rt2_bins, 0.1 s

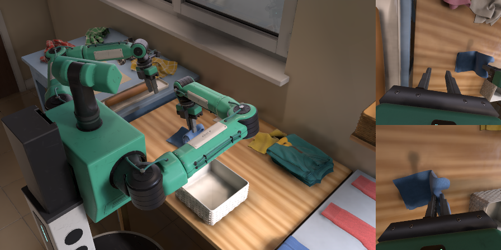R 538 37 96, 1 -22 -97, 11 -97 22, 9. L 538 306 174, 8 -26 -96, -3 -96 26, 36. Base. Camera -336 -861 1114, 54 57 -62, 73 -69 0

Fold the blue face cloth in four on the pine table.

0 126 134 124 123 127 128 244 128 128 128 128 128 128 171 128 128 128
